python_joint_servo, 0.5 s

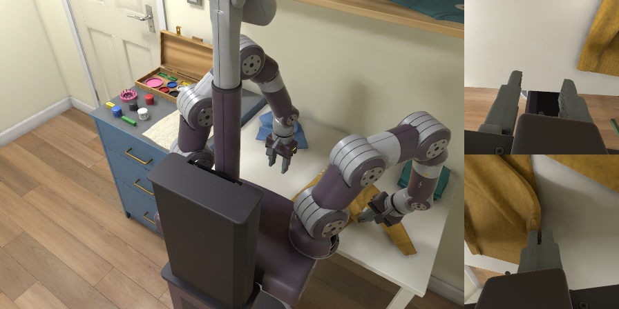R joints 39 22 46 95 43 40 -68, 338 -289 811, 9 49 -87, -16 -85 -50, 2. L joints -31 11 25 116 -1 28 21, 327 29 899, 0 1 -100, -18 -98 -1, 43. Torso joints 660. Base. Camera -496 -272 1751, 63 37 -68, 51 -86 0
right.servo_j([0.685, 0.391, 0.807, 1.659, 0.752, 0.699, -1.180])
right.gripper.move(0.002)
left.servo_j([-0.543, 0.196, 0.440, 2.019, -0.010, 0.486, 0.368])
left.gripper.move(0.043)
torso.move(0.660)
base.move(0.000, 0.000, 0.000)

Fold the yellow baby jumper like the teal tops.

right.servo_j([0.686, 0.386, 0.848, 1.622, 0.751, 0.701, -1.179])
right.gripper.move(0.001)
left.servo_j([-0.160, 0.130, 0.421, 2.069, 0.334, 0.548, -0.312])
left.gripper.move(0.046)
torso.move(0.665)
